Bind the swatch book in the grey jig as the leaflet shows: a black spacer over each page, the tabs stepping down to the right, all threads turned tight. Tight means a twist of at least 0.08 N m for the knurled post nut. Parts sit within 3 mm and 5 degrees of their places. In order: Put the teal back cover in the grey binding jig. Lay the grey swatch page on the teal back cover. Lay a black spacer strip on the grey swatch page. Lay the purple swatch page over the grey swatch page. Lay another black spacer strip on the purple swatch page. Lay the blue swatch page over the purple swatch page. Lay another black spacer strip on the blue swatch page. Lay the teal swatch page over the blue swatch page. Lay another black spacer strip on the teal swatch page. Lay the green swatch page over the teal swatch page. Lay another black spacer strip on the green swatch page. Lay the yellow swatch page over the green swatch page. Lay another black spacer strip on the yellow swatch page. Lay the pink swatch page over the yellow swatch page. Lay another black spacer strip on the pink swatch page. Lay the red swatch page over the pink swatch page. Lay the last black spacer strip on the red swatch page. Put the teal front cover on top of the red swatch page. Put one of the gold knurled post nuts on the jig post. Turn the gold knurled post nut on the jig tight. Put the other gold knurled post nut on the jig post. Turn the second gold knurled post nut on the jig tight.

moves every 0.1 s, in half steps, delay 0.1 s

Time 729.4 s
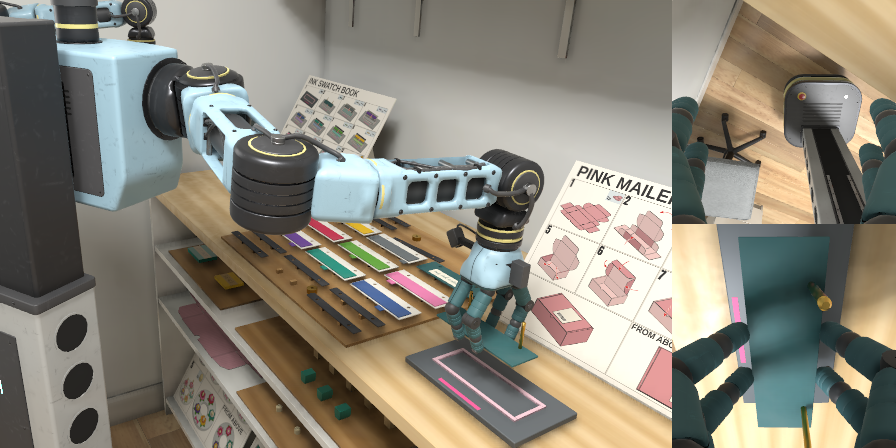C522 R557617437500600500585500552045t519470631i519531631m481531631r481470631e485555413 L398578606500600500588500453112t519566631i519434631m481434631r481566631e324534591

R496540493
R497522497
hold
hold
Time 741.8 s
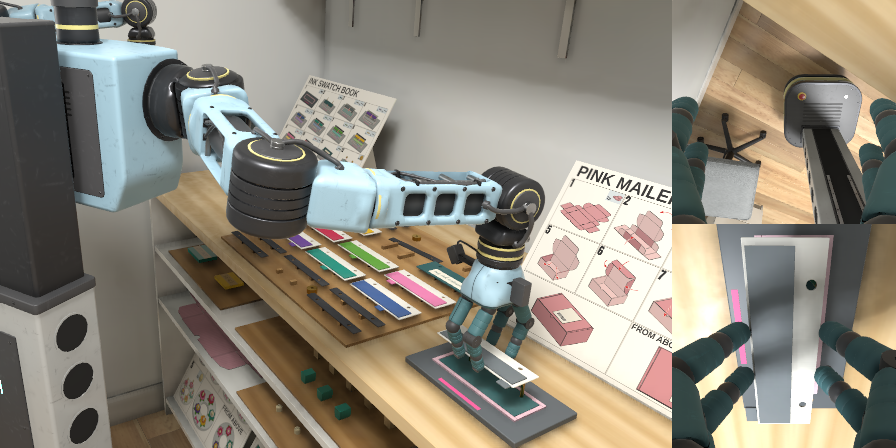C522 R558620435500600500585500553045t519470631i519531631m481531632r481469631e485556413 L398578606500600500588500453112t519566631i519434631m481434631r481566631e324535591

hold
R500500500
R498502499
R498504499
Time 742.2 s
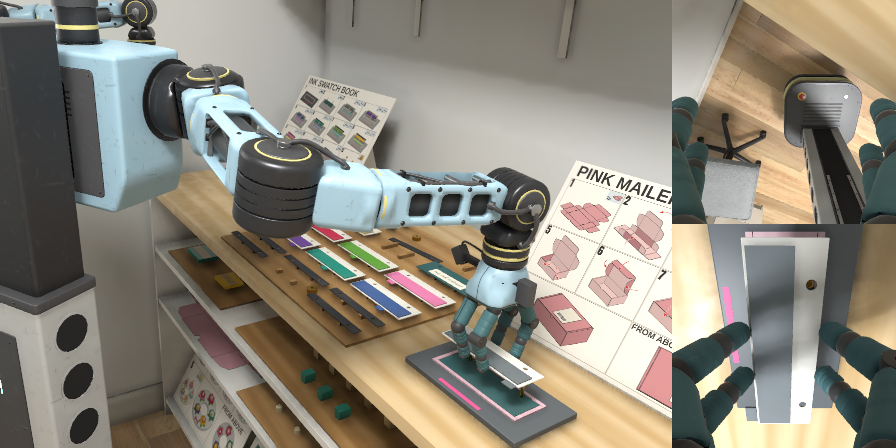C522 R559620436500600500585500553045t519470631i519531631m481531632r481469631e486556413 L398578606500600500588500453112t519566631i519434631m481434631r481566631e324535591

R498506499
R498508499e498508500
Re498508500
hold
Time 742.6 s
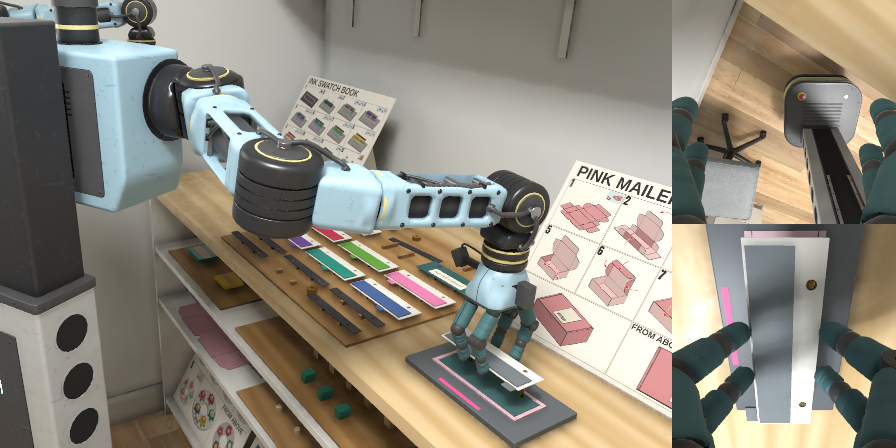C522 R559621436500600500585500553045t519470631i519531631m481531632r481469631e486557413 L398578606500600500588500453112t519566631i519434631m481434631r481566631e324535591

hold
hold
R498508499
R498518499
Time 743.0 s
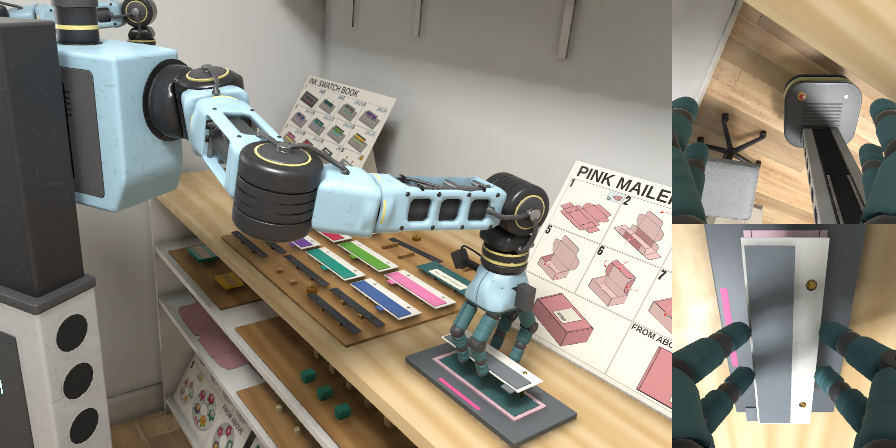C522 R559622436500600500585500553045t519470631i519531631m481531632r481469631e486558414 L398578606500600500588500453112t519566631i519434631m481434631r481566631e324535591

R498530500
R498534500
R498534500t500499500m500499500r500501500
R498528499t500499500
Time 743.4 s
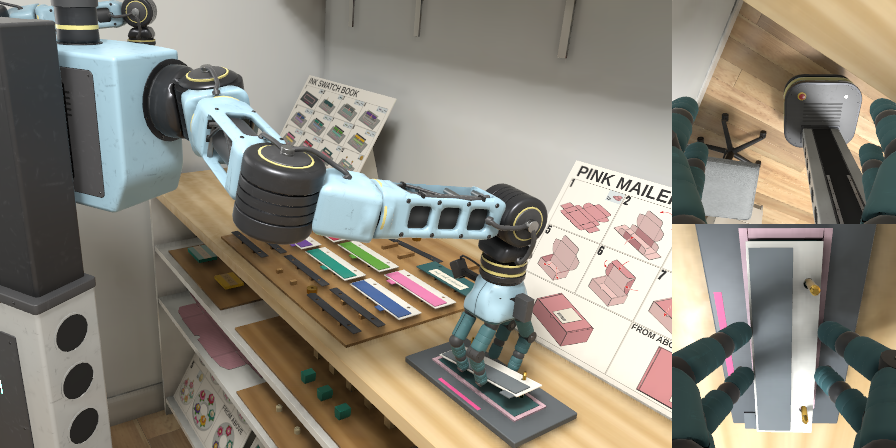C522 R559626436500600500585500553044t519471631i519531631m481531632r481469631e487558414 L398578606500600500588500453112t519566631i519434631m481434631r481566631e324535591

R498518499m500499499
Rm500498499
hold
Rr500502500
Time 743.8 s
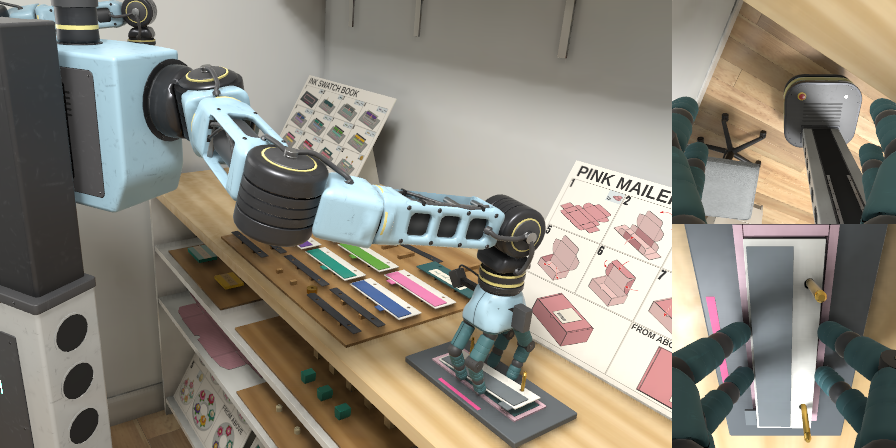C522 R559629436500600500585500553044t519470631i519531631m481531631r481469631e487559414 L398578606500600500588500453112t519566631i519434631m481434631r481566631e324535591

Rt500493500i500507500m500506500r500494500
Rm500508500r500493500
Rt500494500r500493499
Rm500504500r500496500
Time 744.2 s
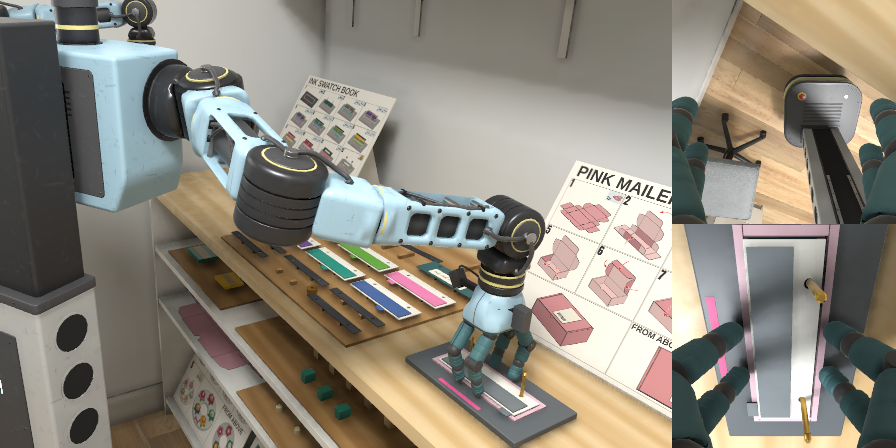C522 R559629436500600500585500553055t519464631i519536631m481536631r481464631e487559414 L398578606500600500588500453112t519566631i519434631m481434631r481566631e324535591

Rm500501500r500499500
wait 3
R498480499t500508500i500492500m500492500r500508500
R498456500t500512500i500488500m500488500r500512500
R497422505t500512500i500488500m500488500r500512500
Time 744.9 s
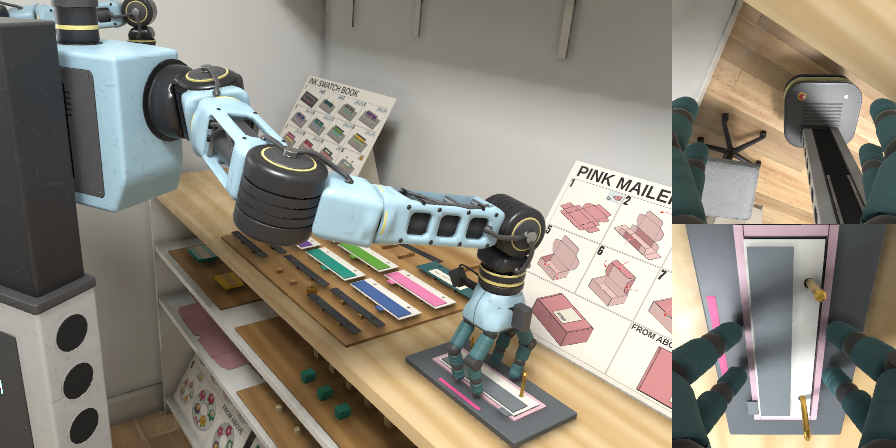C522 R559628436500600500585500553051t519467631i519534631m481535631r481465631e487559414 L398578606500600500588500453112t519566631i519434631m481434631r481566631e324535591

R496396516t500508500i500489500m500488500r500512500
R495386545t500506500i500494500m500495500r500506500e504478499
R491392579500498500500i500495500m500495500r500505500e520480507
R489414610t500506498i500493498m500493498r500507498e535488516
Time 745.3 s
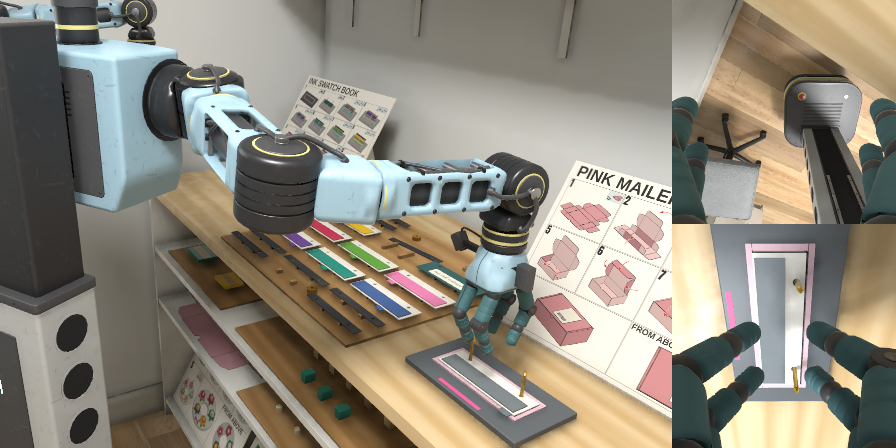C522 R559614439501600500585499553029t519478631i519523631m481523631r481477631e486555413 L398578606500600500588500453112t519566631i519434631m481434631r481566631e324535591

R488436631t500501500i500499500m500499500r500502500e547488523
R488460644500496502500m500499500e560494534
R485476650m500501501e566494541
R486488652500496500500i500501500e570496548
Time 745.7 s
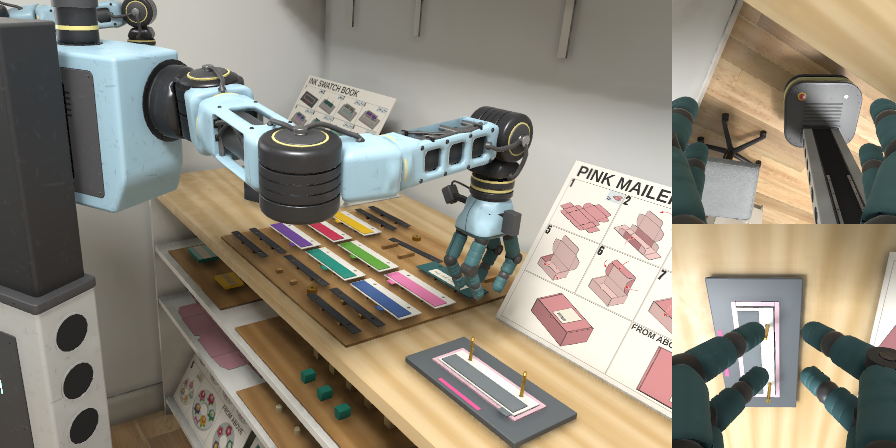C522 R558604459500600500584500554024t519480631i519520631m481520631r481480631e492553416 L398578606500600500588500453112t519566631i519434631m481434631r481566631e324535591

R484494655500496500500
R484496655
R484498655502496500500
R484498655502496500500
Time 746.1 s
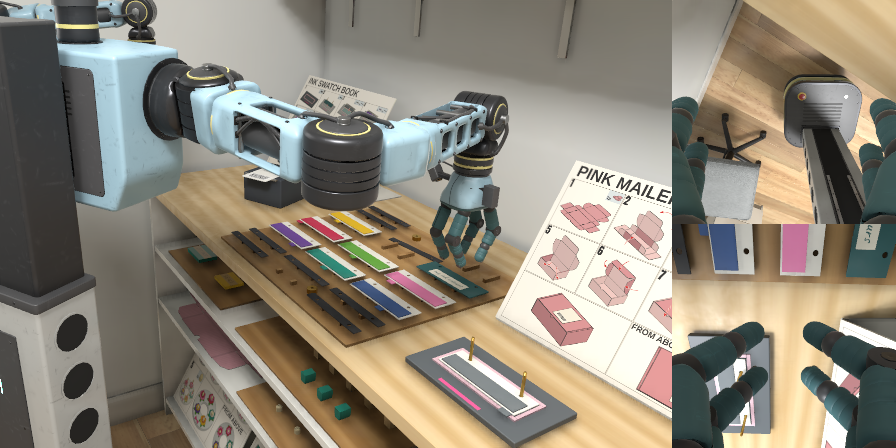C522 R556603483500600499583500555025t519479631i519521631m481521631r481480631e504552424 L398578606500600500588500453112t519566631i519434631m481434631r481566631e324534591

R484498655502496500500
R482498653502496500500
R482500653502496500500
R482500653502496500500
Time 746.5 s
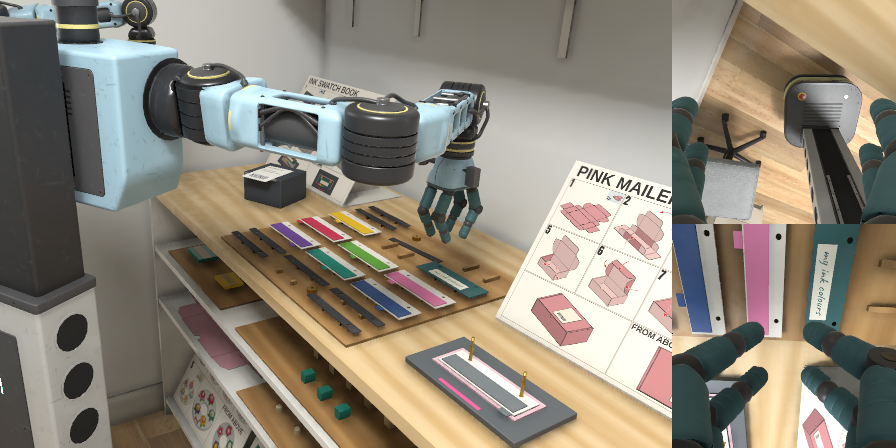C522 R554603504500600499582500557025t519479631i519521631m481521631r481480631e516549438 L398578606500600500588500453112t519566631i519434631m481434631r481566631e324534591

R482500655502496500500
R482504655502496500500
R482512653
R483530649502496500500e521492639 Le502498500
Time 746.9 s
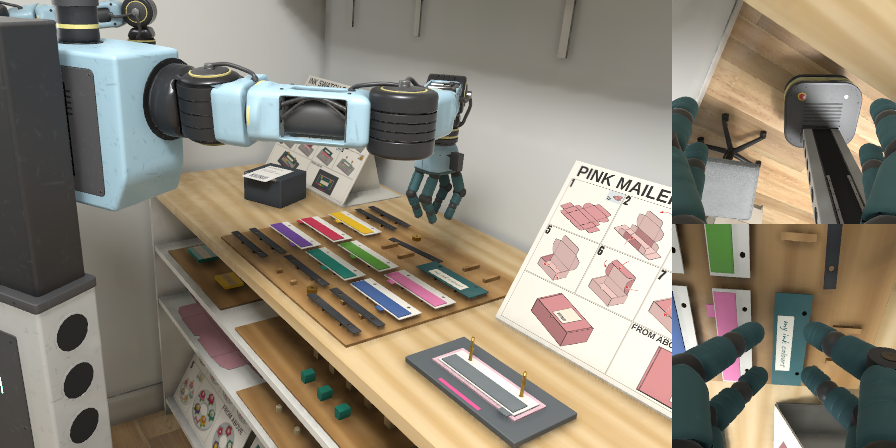C522 R552603530500600499581501559025t519479631i519521631m481521631r481480631e524546456 L398578606500600500588500453112t519566631i519434631m481434631r481566631e324534591

R483550641
R485574619
R489590594
R492588558
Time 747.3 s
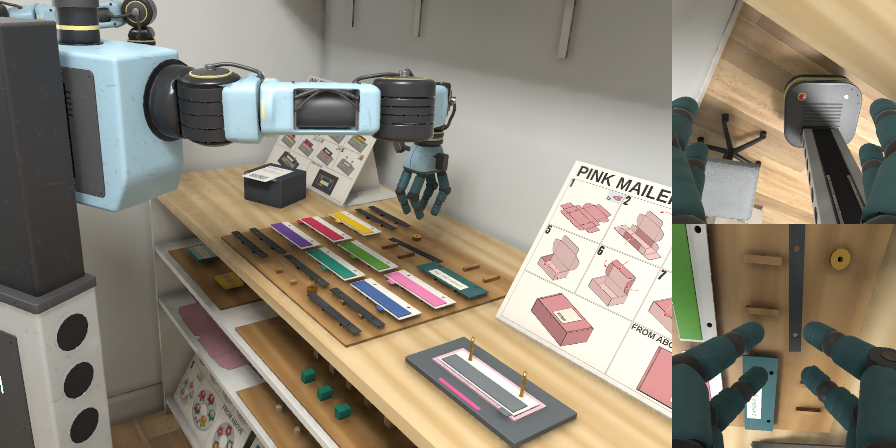C522 R549611552499600499580501560025t519479631i519521631m481521631r481480631e527546477 L398578606500600500588500453112t519566631i519434631m481434631r481566631e324534591

R497574530
R499548511
hold
R500510500501498498500
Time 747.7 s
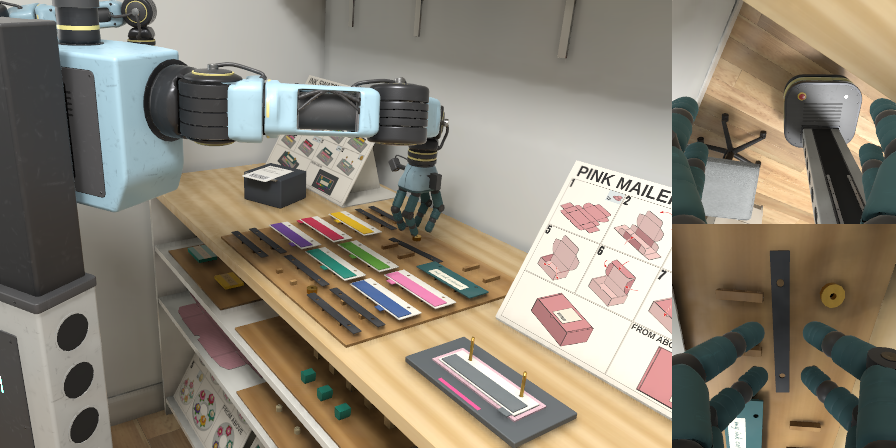C522 R549622557499600500580501560025t519479631i519521631m481521631r481480631e526550486 L398578606500600500588500453112t519566631i519434631m481434631r481566631e323534591

hold
R500500498
hold
Rr500499500
Rt500494502i500506502m500507502r500493502
Rt500479504i500521504m500521504r500478504
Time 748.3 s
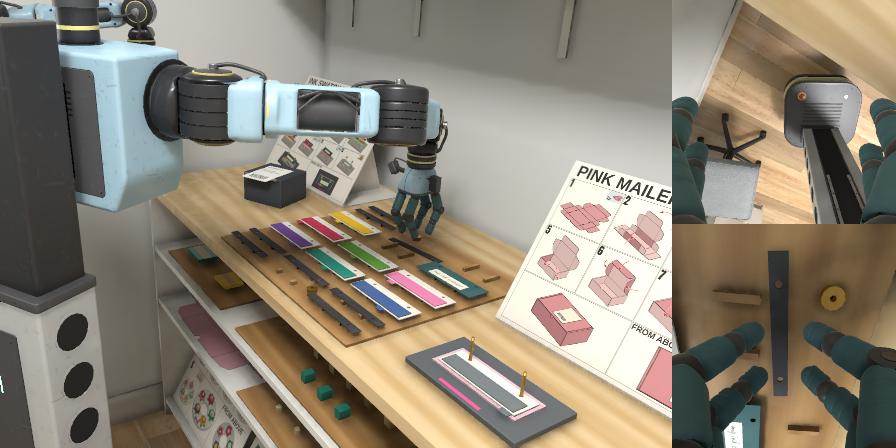C522 R549623557500600500579500561025t519479631i519521631m481521631r481480631e526550486 L398578606500600500588500453112t519566631i519434631m481434631r481566631e323534591

Rt500468502i500534503m500536502r500465502
Rt500463497i500538498m500538498r500463498
Rt500473496i500529496m500528496r500472496
hold
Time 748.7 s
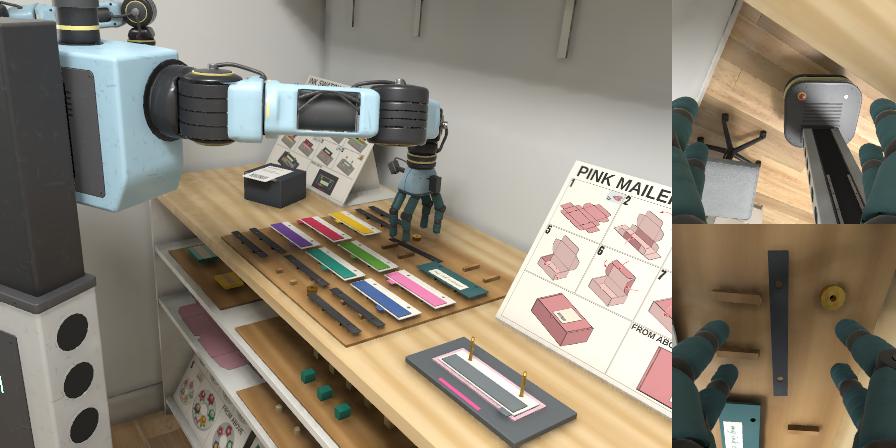C522 R549623557500600500579500561073t519454635i519544635m481544635r481456635e526550486 L398578606500600500588500453112t519566631i519434631m481434631r481566631e323534591

Rt500495499
Rm500503499
Rt500506500i500494500m500495500r500505500
R502504491t500512500i500488500m500489500r500511500
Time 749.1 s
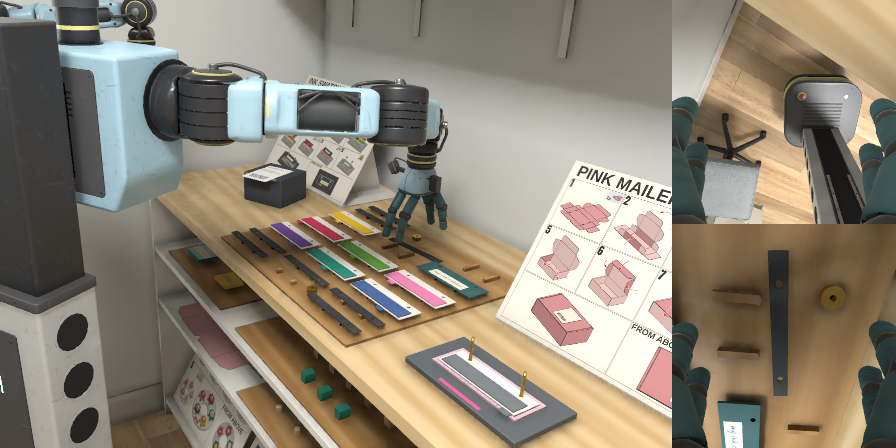C522 R549623557500600500579500561112t519434631i519566631m481565631r481435631e526550486 L398578606500600500588500453112t519566631i519434631m481434631r481566631e323534591

R504510484i500488500m500489500r500511500
R507514478t500510499i500489499m500490499r500510499
R509516477t500511499i500489499m500490499r500510499
R510516477t500511497i500489496m500489498r500511498
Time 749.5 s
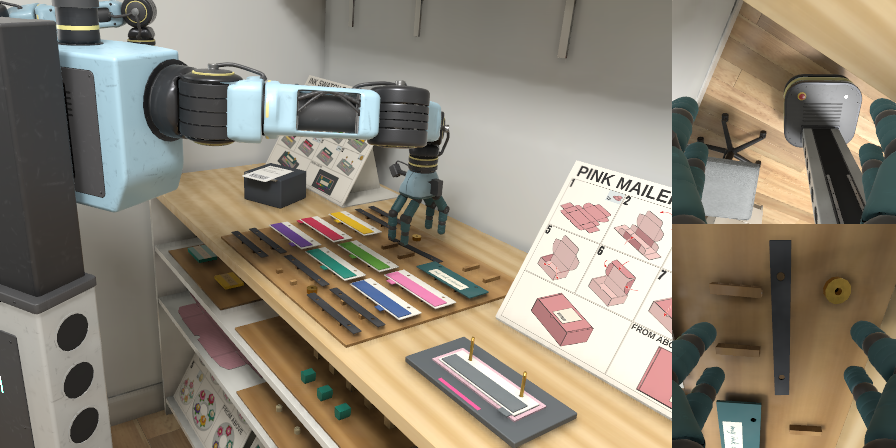C522 R550625555500600500579500561087t519448631i519552631m481553631r481447631e526551485 L398578606500600500588500453112t519566631i519434631m481434631r481566631e323534591

R510516477t500513489i500487489m500488491r500512491
Rt500517483i500482483m500485486r500515486
Rt500514484i500485484m500484483r500516483
Rt500510489i500489488m500487487r500513487
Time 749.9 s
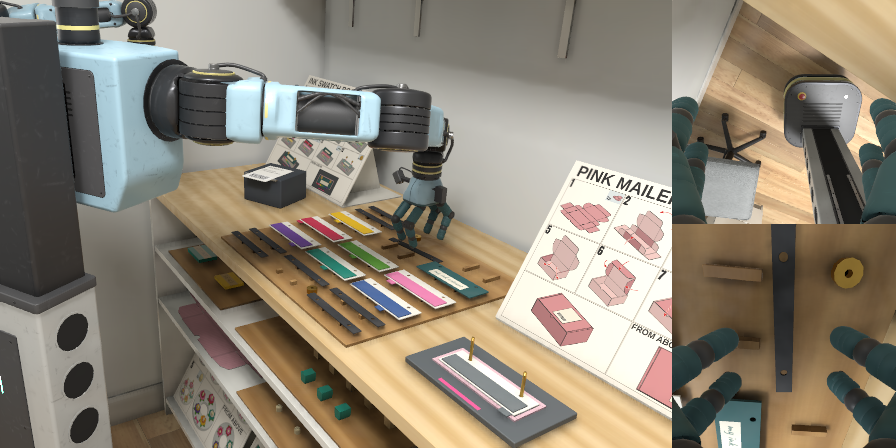C522 R551627552500600500579500561050t519467618i519534620m481537622r481463622e527551483 L398578606500600500588500453112t519566631i519434631m481434631r481566631e323534591

R500500498t500509493i500492492m500491490r500509490
Rt500509497i500492496m500492494r500508494
Rt500509499i500491498m500492497r500508497
Ri500495499m500492498r500508498
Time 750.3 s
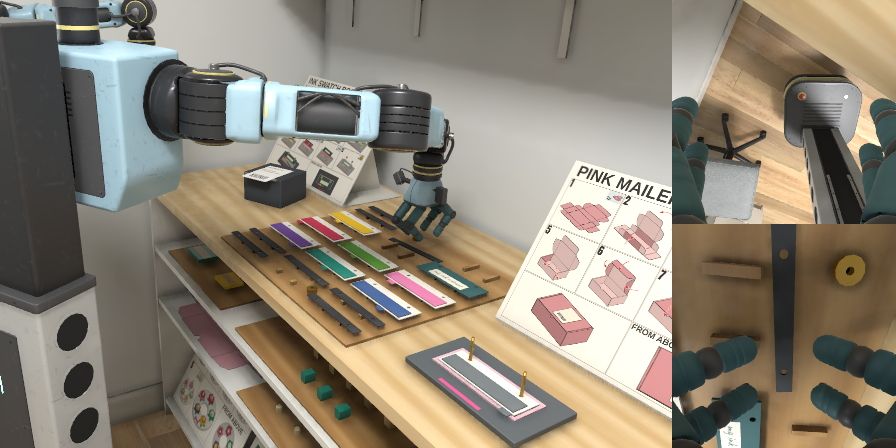C522 R551628552500600500579500561028t519479609i519523610m481524610r481476610e527552482 L398578606500600500588500453112t519566631i519434631m481434631r481566631e323534591

Ri500495499m500494499r500506499
Rt500502498i500497498m500497498r500503498
Rt500500499i500498500m500498500r500502500
hold
hold
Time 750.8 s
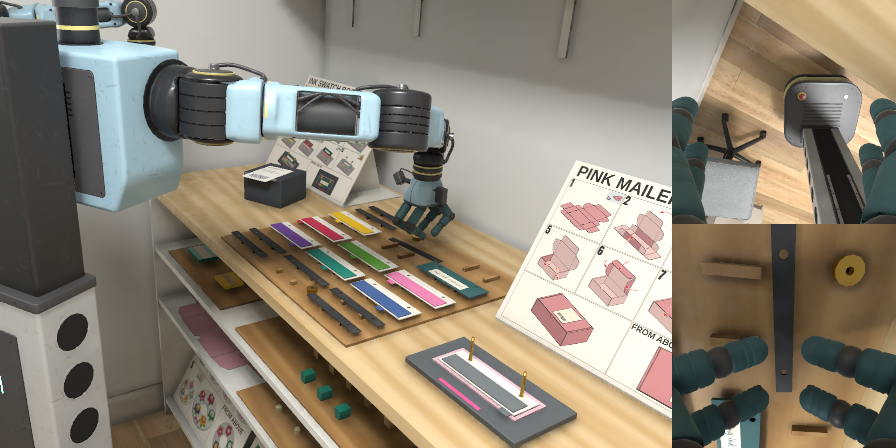C522 R551628552500600500579500561018t519483609i519517609m481517609r481483609e527552482 L398578606500600500588500453112t519566631i519434631m481434631r481566631e323534591

R498508499
R497518497
R499526496
R499528496
R500530498
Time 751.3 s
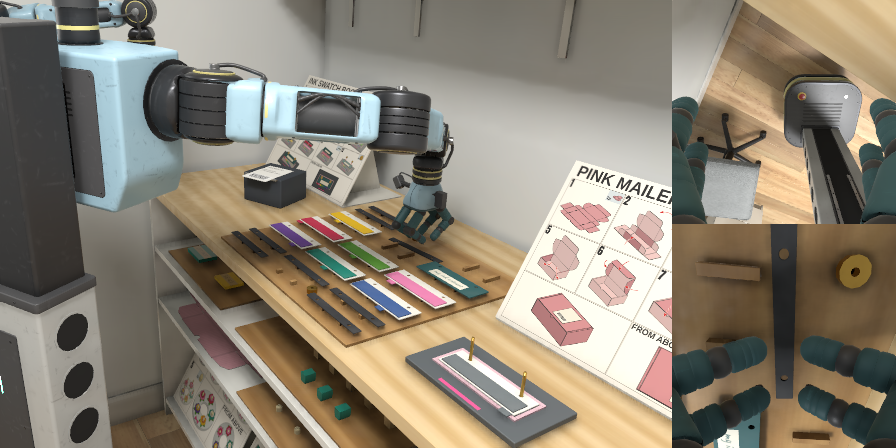C522 R551630552500600500580500561018t519483609i519517609m481517609r481483609e527552483 L398578606500600500588500453112t519566631i519434631m481434631r481566631e323534591

R498530499
R498530499
R498528499e498504515
R500520498
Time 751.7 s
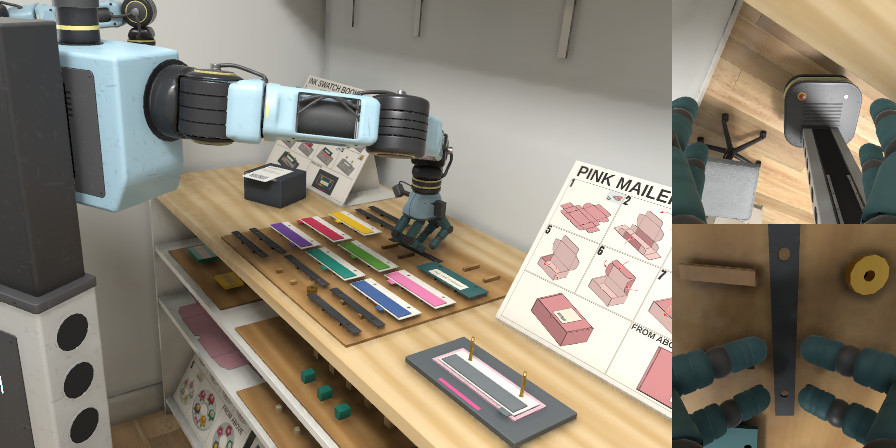C522 R551635552500600500579500561018t519483609i519517609m481517609r481483609e526554484 L398578606500600500588500453112t519566631i519434631m481434631r481566631e323534591

hold
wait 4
R498500499
hold
hold
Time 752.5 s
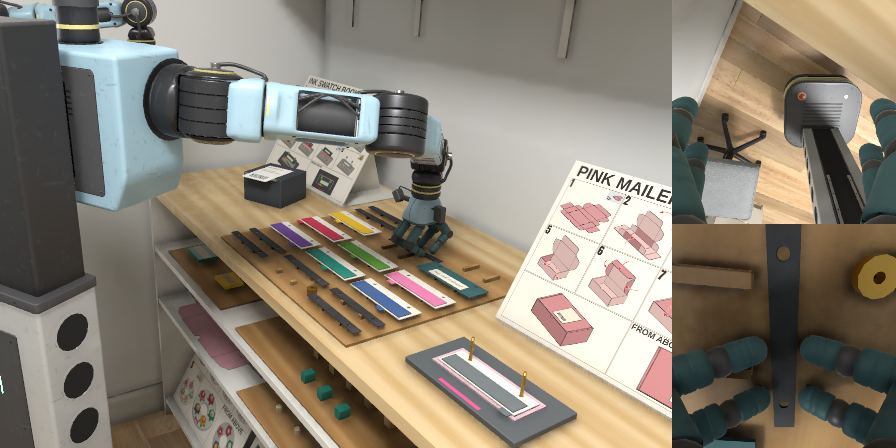C522 R552637552500600500579500561018t519483609i519517609m481517609r481483609e526554485 L398578606500600500588500453112t519566631i519434631m481434631r481566631e323534591

R498500499
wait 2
Rt500504501i500495500m500495500r500505500
hold
Rt500505500i500495500m500495500r500505500
R500500498t500505500i500495500m500495500r500505500
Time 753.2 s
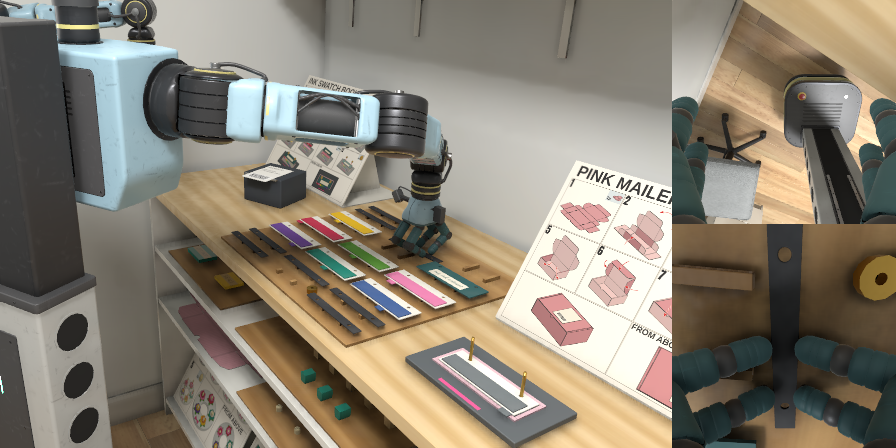C522 R551637552500600500579500561011t519486609i519513609m481513609r481487609e526554485 L398578606500600500588500453112t519566631i519434631m481434631r481566631e323534591

Rt500505500i500495500m500495500r500505500
Rt500505500i500495500m500495500r500505500
R500502498t500501498i500498498m500498498r500502498
Rt500502497i500496496m500495496r500504496
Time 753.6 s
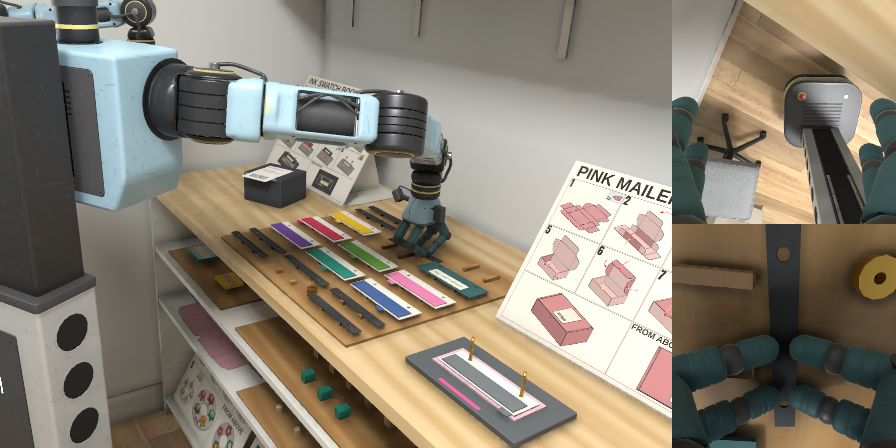C522 R551637552500600500579500561006t519489610i519511610m481511611r481489611e526554485 L398578606500600500588500453112t519566631i519434631m481434631r481566631e323534591

Ri500495496
R500500498i500496497
Rm500496497
hold
R498502499
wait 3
R498494499
R500486498
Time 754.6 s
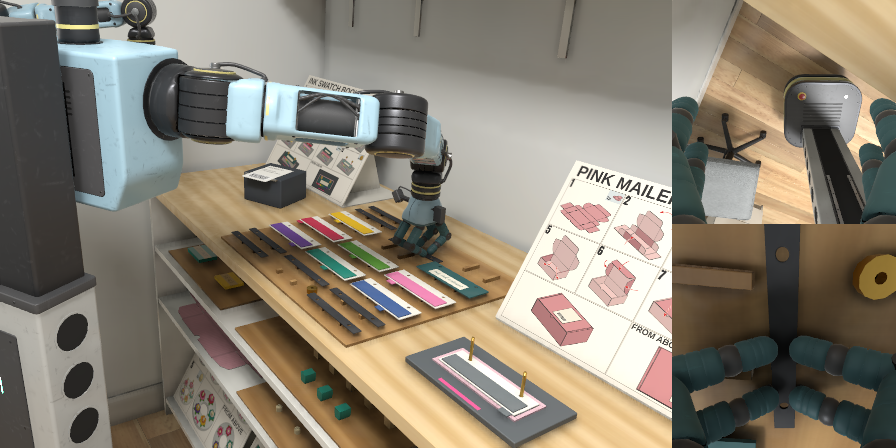C522 R551637552500600500580500561006t519489609i519511609m481511609r481489609e526554485 L398578606500600500588500453112t519566631i519434631m481434631r481566631e323534591

R500478498
R500474498
R498474499
R498474499
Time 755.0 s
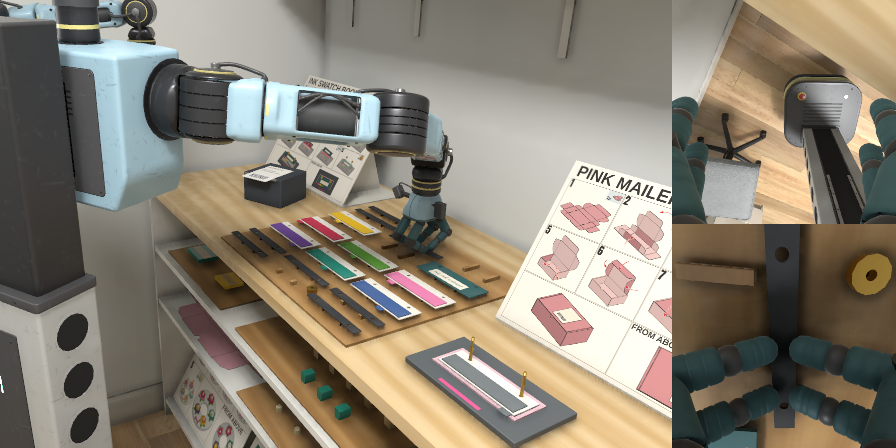C522 R552635552500600500579500561006t519489609i519511609m481511609r481489609e526553484 L398578606500600500588500453112t519566631i519434631m481434631r481566631e323534591

R498474499
R498474499
hold
hold
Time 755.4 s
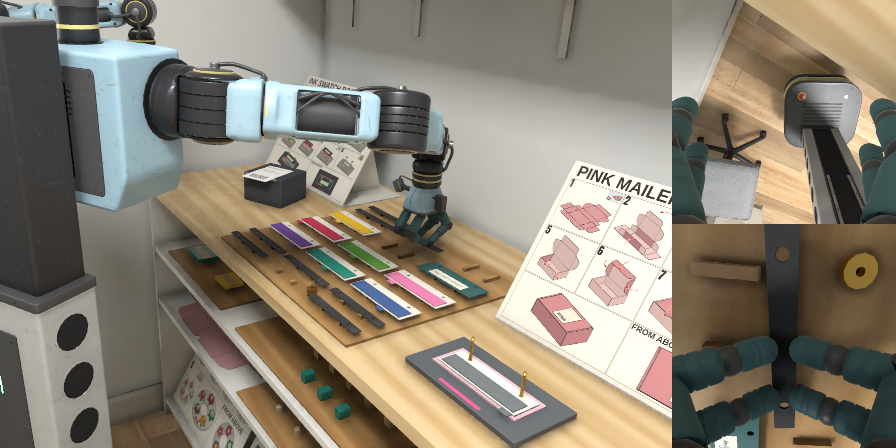C522 R551631552501600500579500561006t519489609i519511609m481511609r481489609e527552483 L398578606500600500588500453112t519566631i519434631m481434631r481566631e323534591

hold
hold
R500498500
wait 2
R498480499
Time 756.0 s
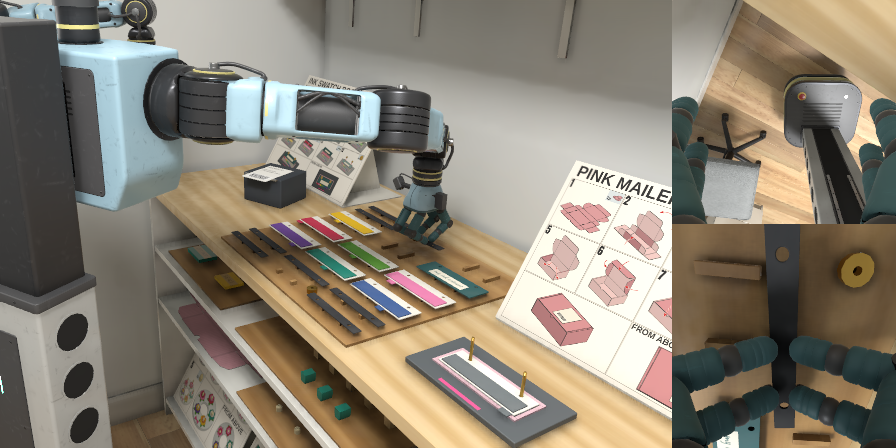C522 R551630552500600500579500561006t519489609i519511609m481511609r481489609e527552483 L398578606500600500588500453112t519566631i519434631m481434631r481566631e323534591

R499458496500502500500
R498426484
R500400467
R501390440500502500500
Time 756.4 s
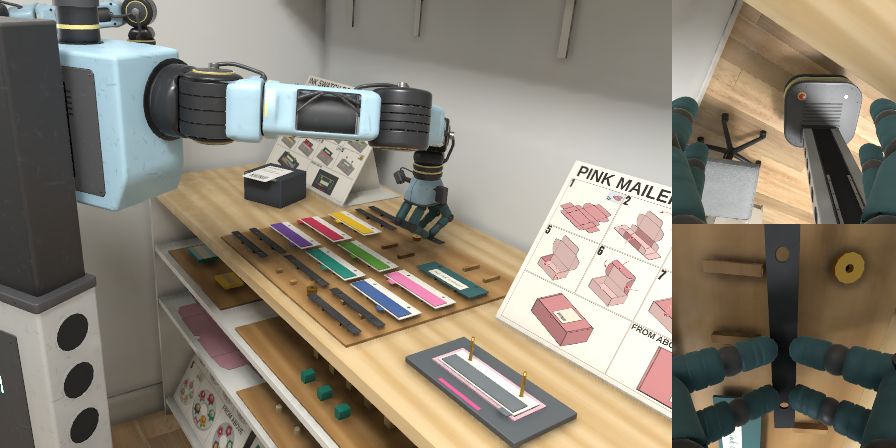C522 R552625552500600500580500560006t519489609i519511609m481511609r481489609e527550481 L398578606500600500588500453112t519566631i519434631m481434631r481566631e323534591

R503390415
R504408389500502502500
R506428370499504502500
R507454358
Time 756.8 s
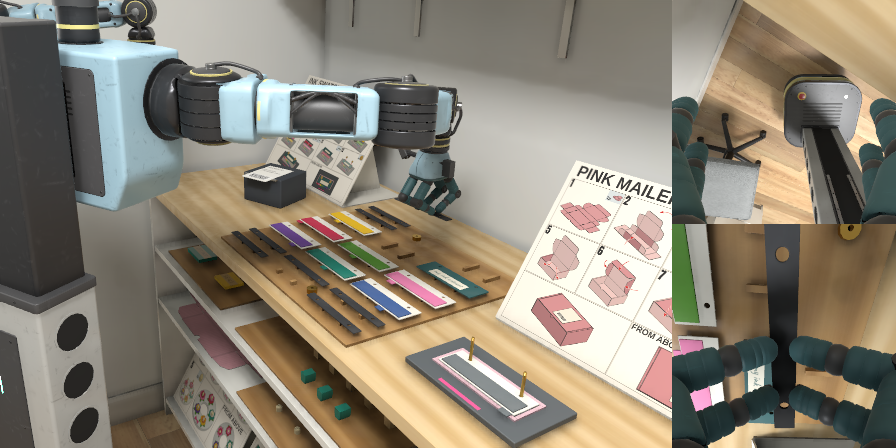C522 R552609541501600501580499559006t519489609i519511609m481511609r481489609e527547468 L398578606500600500588500453112t519566631i519434631m481434631r481566631e323534591

R507474350498504500500
R508488345498504500500
R508494345498504500500e443518384
R505498344498504500500e437522392
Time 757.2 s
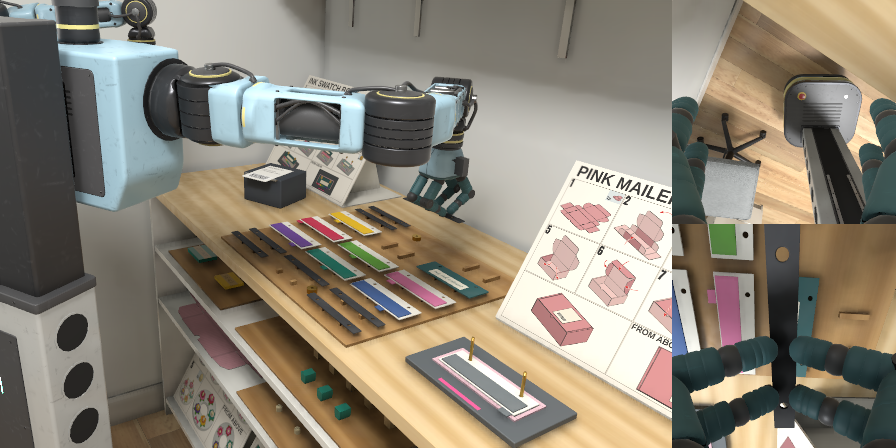C522 R553603519501600501582499558006t519489609i519511609m481511609r481489609e522547449 L398578606500600500588500453112t519566631i519434631m481434631r481566631e323534591

R505500344499504502500e433522400
R505500344499504502500e426522405
R503500344499506502500e425520416
R503500344e423520425
